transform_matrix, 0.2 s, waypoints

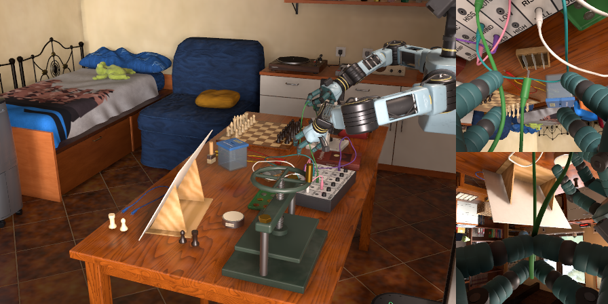R 513 -33 1109, 61 61 -50, -71 71 0, 0, tips 19 -5 109, 19 7 109, -19 7 129, -19 -7 129. L 511 47 978, 46 -45 -77, 71 71 1, 48, tips 18 32 131, 19 -32 131, -19 -32 132, -19 31 131. Base. Camera 124 1833 1650, 34 -87 -36, -93 -36 0
right matrix: -0.353 -0.707 0.613 0.513 -0.353 0.707 0.613 -0.033 -0.866 0.000 -0.499 1.109; gripper: 0.000; thumb: 0.019 -0.005 0.109; index: 0.019 0.007 0.109; middle: -0.019 0.007 0.129; ring: -0.019 -0.007 0.129
left matrix: -0.538 0.707 0.458 0.511 0.545 0.707 -0.451 0.047 -0.643 0.007 -0.766 0.978; gripper: 0.048; thumb: 0.018 0.032 0.131; index: 0.019 -0.032 0.131; middle: -0.019 -0.032 0.132; ring: -0.019 0.031 0.131
base: 0.000 0.000 0.000

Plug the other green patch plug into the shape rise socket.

right matrix: -0.354 -0.706 0.613 0.513 -0.353 0.708 0.612 -0.033 -0.866 0.000 -0.500 1.109; thumb: 0.019 0.008 0.098; index: 0.019 -0.013 0.088; middle: -0.019 0.003 0.128; ring: -0.019 -0.003 0.128
left matrix: -0.495 0.703 0.511 0.517 0.607 0.700 -0.375 0.029 -0.621 0.125 -0.774 0.970; gripper: 0.030; thumb: 0.018 0.024 0.131; index: 0.019 -0.024 0.131; middle: -0.019 -0.026 0.131; ring: -0.019 0.027 0.131
